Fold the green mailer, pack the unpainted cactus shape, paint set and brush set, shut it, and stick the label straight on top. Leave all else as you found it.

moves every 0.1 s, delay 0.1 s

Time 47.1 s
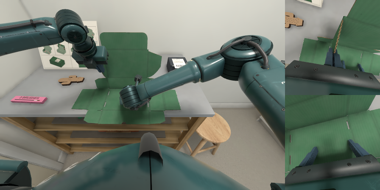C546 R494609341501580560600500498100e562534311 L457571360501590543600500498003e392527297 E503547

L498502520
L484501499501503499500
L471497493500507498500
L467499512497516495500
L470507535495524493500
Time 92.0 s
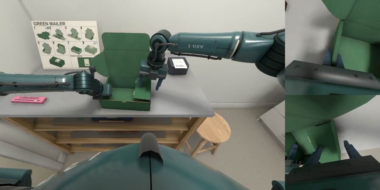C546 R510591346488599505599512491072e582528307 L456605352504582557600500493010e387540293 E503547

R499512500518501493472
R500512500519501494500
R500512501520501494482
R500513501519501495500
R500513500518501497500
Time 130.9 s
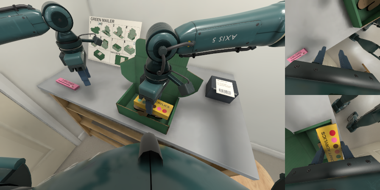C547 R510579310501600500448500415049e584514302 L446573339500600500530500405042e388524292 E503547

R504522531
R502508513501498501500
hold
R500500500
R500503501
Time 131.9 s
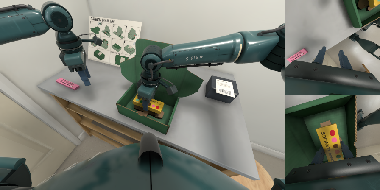C547 R510598324500600500454500411049e581526306 L446573339500600500530500405042e388524292 E503547

R501517502
R500508501
R500503500500500500513
hold
hold
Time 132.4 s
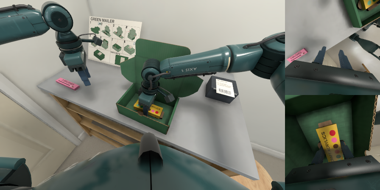C547 R510607325500600500454500411050e580531307 L446573339500600500530500405042e388524292 E503547

hold
hold
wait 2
R500473500 L481506512500507500530
R501447498e505470493 L462511523500514500500
R503437492500494500500e509465490 L452514527500518500500
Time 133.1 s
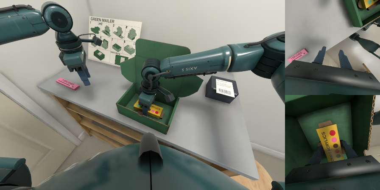C547 R510603325500600500454500411062e581529307 L444574341500600500527500404042e387525291 E503547

R508444483500486500500 L453514527500518500500
R516453472500476500500 L454514528500518500500
R522463463500468499500 L454514528500518500500
R527470465500464499500 L454514528500518501500
R532476472500463499500 L454514528500518501500
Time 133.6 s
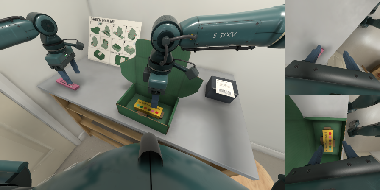C547 R516575314500600501485501401062e590515300 L419581356501600500494500400072e385530289 E503547

R540484485499463499500 L454514528501518500500e508504511
R547491497499463499500 L454514528501518500500e512504515
R551496506499465500500 L456512527501517501500e516505518
R552499511500466500500 L458512526500516501500
R536501509500477499500 L472508518501511500500
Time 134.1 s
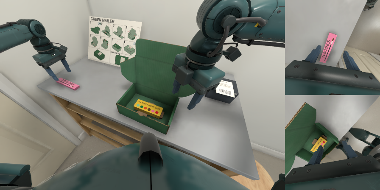C547 R537567307500600500549501413062e610518288 L395588371500600499463500407072e390533296 E503547

R515501504500491499500 L489504508
hold
L500500501500500501500
hold
L501500500
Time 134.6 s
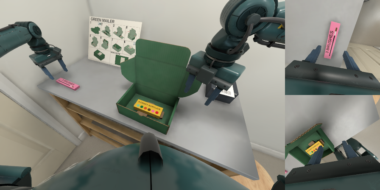C546 R547567309500600500566500425062e617522282 L388591375500600500454500411072e395535301 E503547

hold
hold
hold
hold
L501515502
L502530504
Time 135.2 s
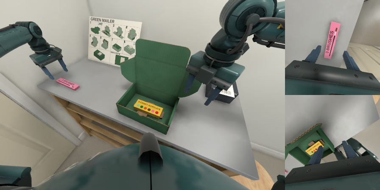C547 R547567309500600500566500425062e617522282 L388591376500600500454500411072e395535301 E503547

L501539504
L500537503
L500528501
L501518500500500500461
L500508500
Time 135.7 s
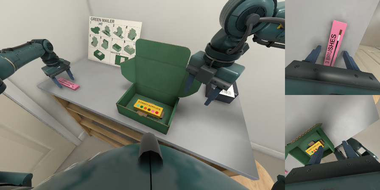C547 R547567309500600500566500425062e617522282 L389608377500600500454500411072e398543303 E503547

hold
hold
hold
hold
hold
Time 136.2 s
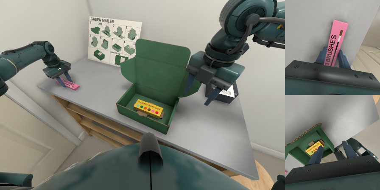C547 R547567309500600500566500425062e617522282 L389610377500600500454500411035e398544303 E503547

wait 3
L500484500
L500467500e494482496
R500500500 L502450499e494474494
L506445495e493473493
Re499498499 L518456486
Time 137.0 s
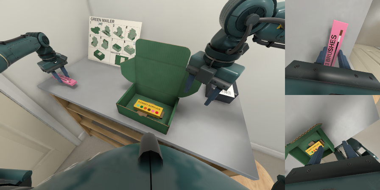C547 R547568309500600500566500425062e617522282 L389598377500600500454500411035e397539302 E503547

R500500500 L530474475500500500500
L540486468
L546495463
L550499461
L551500460
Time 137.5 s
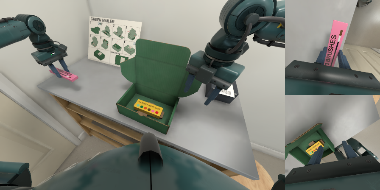C547 R547567309500600500566500425062e616521282 L405583363499600501454500411035e385531290 E503547

L551501460e493498490
L551501460e495496492
L554501462
L555501466
L558502472
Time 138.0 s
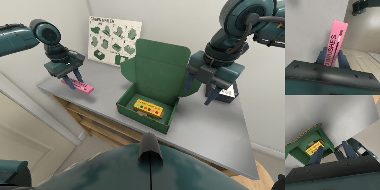C546 R547567309500600500566500425062e616521282 L431583342499600501454500411035e382530285 E503547

L561503479e522492526
L564503485
L564503490
L565503491
L564503492e546493532
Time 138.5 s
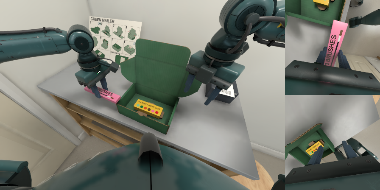C547 R547567309500600500566500425062e616521282 L463584331499600500454500411035e395527299 E503547

L563503492
L563503492
L563503492
L563503493e558499517
L548502494e544498510
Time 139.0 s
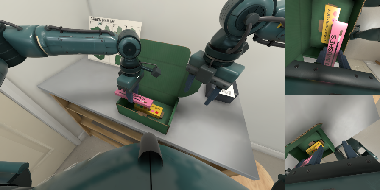C547 R547567309500600500566500425062e616521282 L497586326499600499454499411035e423526314 E503547

L522501497
hold
hold
hold
hold
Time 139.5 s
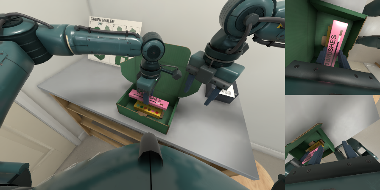C547 R547567309500600500566500425062e617521282 L509587324500600500454499411035e435525317 E503547

L499506501
L499514502
L499523503
L500528503
L501525502
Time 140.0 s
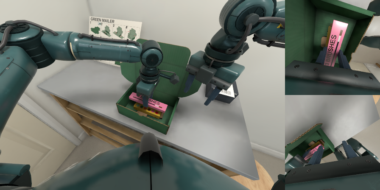C547 R547567309500600500566500425062e616521282 L509594325500600500454500411035e435528317 E503547

L501517502
L501508501
L500503500501500500513
hold
hold
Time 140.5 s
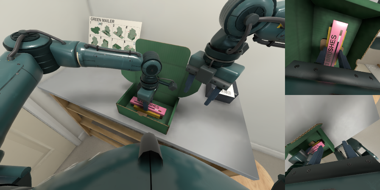C547 R547567309500600500566500425062e616521282 L509600325500600500454500411040e436533318 E503547

hold
hold
hold
L500475501e499485498
L498452501500499500500e496474496
L484448500500492500500e482471492
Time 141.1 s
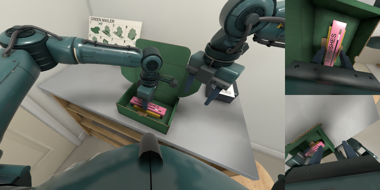C547 R547567309500600500566500425062e616521282 L509593326500600500454500411048e435531317 E503547

L467461500499484500500
L453471502500477500500
L447477502500474500500
L445480501500473500500
L444480501499472500500e452492473
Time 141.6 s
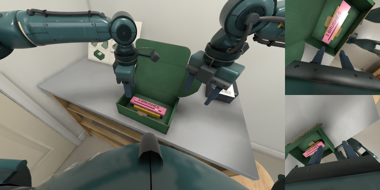C547 R547567309500600500566500425062e616521282 L491576326500600500483500401048e417520311 E503547

L444480501499472500500e456492470
L448482501500474500500
L467489501500484501500
L488496500
hold
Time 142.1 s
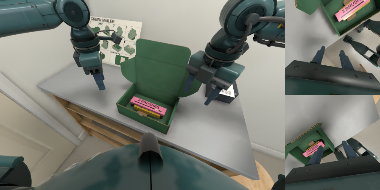C546 R547567309500600500566500425062e617521282 L465567327500600500528500404048e396518297 E503547

hold
B499500500
B492499496
B479498490
B464496482
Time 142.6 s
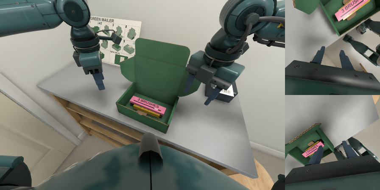C547 R547567309500600500566500425062e617521282 L465567327500600500528500404048e396518297 E503547

B451495476
B443495472
B440495470
B442495471
B448495474
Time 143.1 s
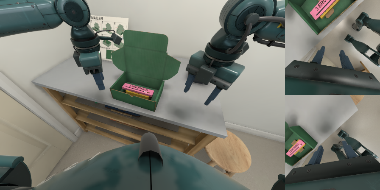C546 R547567309500600500566500425062e616521287 L465567327500600500528500404048e395518300 E503547

B457496479
B470497485
B486498492
hold
hold
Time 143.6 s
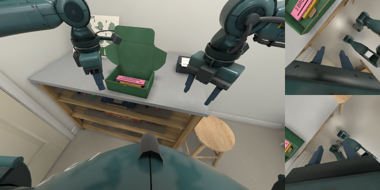C546 R547567310500600501566501425062e616521283 L465567327500600500528500404048e396518298 E503547

hold
hold
hold
hold
R495493526498511506480 L494493526502499495494
R491487552497521511500 L488486551503498490500
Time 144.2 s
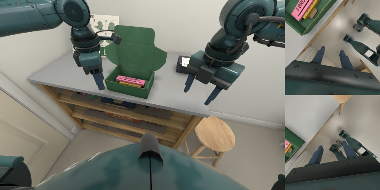C547 R547567309500600500566500425062e616521282 L465567327500600500528500404048e396518297 E503547

R489485565496526513500 L484484564503498487500
R489484564496526514500 L485484563504498488500e504505505
R489482565497527514500 L485483563505497488500e510501509
R489483565497526514500 L485483563505497488500e515502513
R488484565497526513500 L485483563505498488500e521502516
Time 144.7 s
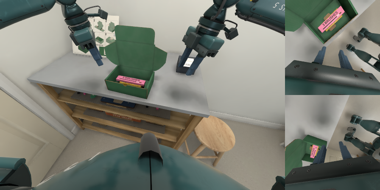C546 R542559340477597499527505404042e608522291 L458559358520598506532499405042e398521300 E503547

R490485562497525513500 L486483560505498488500e527501519
R492487550498520511500 L490486548504498491500e528500517
R494491536499515508500 L493490535503499494500e526499514
R495492529499512506500 L495492528503499495500
R495492528499511505500 L494492526502499495500
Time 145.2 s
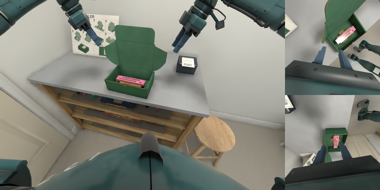C547 R538553368459591506487501401042e594522300 L452551385538592513534499406042e411521308 E503547

R496494525499510505500 L495493523502499495500
R498496515 L497496514
R500499505500502501500 L499499505
hold
hold
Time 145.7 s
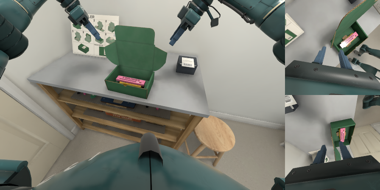C547 R536550378454588510474498403042e586522304 L450549394544589515535499406042e424521313 E503547

R500500500
hold
R500499501
R500499501
hold
hold
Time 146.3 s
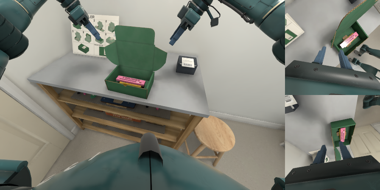C547 R536550378454588511474498403042e586522304 L450549394543589516536499407042e424521313 E503547

R491515503499507500500 L509515504498500500500
R483530506498513501488 L518530508497500501488
R481538508498510501500 L522538509
R484534507499504500461 L517534506500500500462
R486525503 L511525503
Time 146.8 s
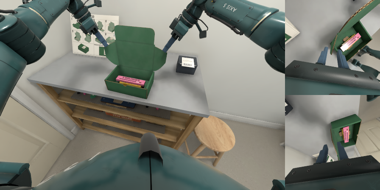C547 R530562381455588514462496408026e586526305 L457560397543590513535497407026e429525316 E503547

R492515502 L506515502500500500500
R498506501 L504506501
R499502500500502500500 L502501500500499500500
R497502498500512500500 L502501499500493500500
R496502495500524499500e518489491 L503501496500486501500e467497490
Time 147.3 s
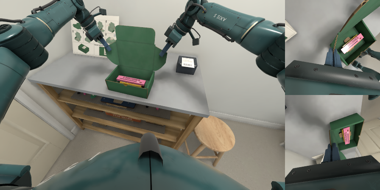C546 R527567381456588514461496408002e584529306 L459566398543589514536497407002e428529316 E503547

R494502493500531499500 L503501494501481501500
R492502491500535499500 L504501492501479501500
R490502491501536499500 L504501492501479501500
R489502492501536498500 L505501492501478500500
R488503493501537499500 L505502493502478500500
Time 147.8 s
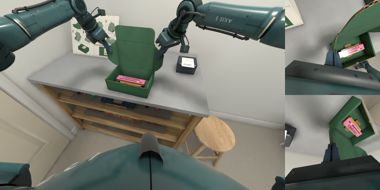C546 R524567377474589538416498446002e591521302 L461566394534589531569499427002e412528310 E503547

R487503493501536499500 L505502493502478500500e490490492
R487504494501536499500 L505502493502478499500e493488493
R486504495502536500500 L505502493502478499500
R486504495502536501500 L505502493503478499500
R486505496503536501500 L504502493503477498500
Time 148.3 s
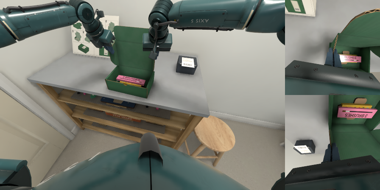C546 R518567374503586550400501504002e578511303 L464566390521587545590500457002e406523306 E503547

R488507493508527500500 L501505491508483496500
R491511487515513497500 L496508487515492495500
R494514483520502495500 L493511484520499494500
R496517482521498493500e489490496 L493513484522502495500
R497517484519496493500 L494513486520504496500
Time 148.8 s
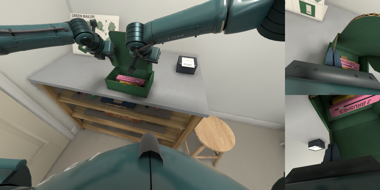C546 R512570368526569568408497538002e564507304 L463570383518569570597497478002e396524300 E503547

R499516486516496493500 L495513489517504497500
R499512491510498496500 L497509493511503498500
L499504497
R501504499499500500500
hold
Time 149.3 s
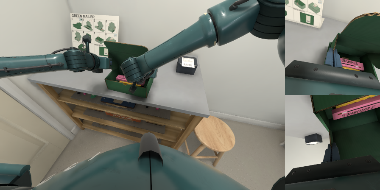C546 R511575364528550582406498533002e557506303 L461575379525551583596498472002e386534292 E503547

hold
hold
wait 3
R501503499499500501514
hold
L501500501
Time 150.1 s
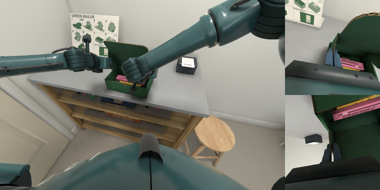C547 R512576363527551582405498533011e558506303 L461575379525552582596497473002e386534292 E503547

hold
R499498498500501500510
R497494491 L500500500
R494488481500500500515
R490480468
